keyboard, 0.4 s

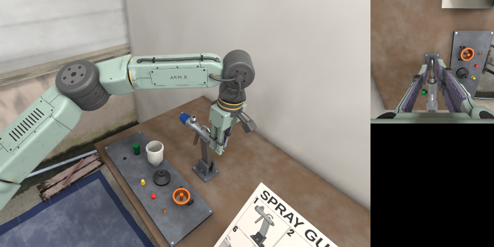R 128 467 434, 0 100 0, -78 0 -63, 20. Base. Camera 1466, 3 67 74, 100 -5 0

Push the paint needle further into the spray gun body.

> d14 s20
